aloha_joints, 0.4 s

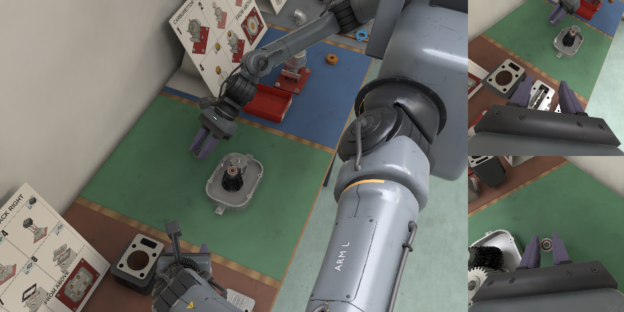R joints 36 33 -70 89 -29 -13 -137, 484 2 53, 30 67 -68, 92 -40 1, 26. L joints 41 99 -83 122 -19 18 -135, 327 338 182, 30 -64 -70, -90 -43 0, 52. Torso joints 539. Base. Camera 69 712 1068, 25 -57 -78, -91 -42 1
[0.724, 1.721, -1.456, 2.132, -0.331, 0.321, -2.360, 0.56, 0.627, 0.571, -1.222, 1.550, -0.510, -0.234, -2.394, 0.28, 0.539, 0.000, 0.000, 0.000]

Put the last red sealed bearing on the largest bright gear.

[0.724, 1.722, -1.456, 2.133, -0.331, 0.321, -2.360, 0.56, 0.587, 0.714, -1.201, 1.902, -0.581, -0.365, -2.304, 0.17, 0.539, 0.000, 0.000, 0.000]
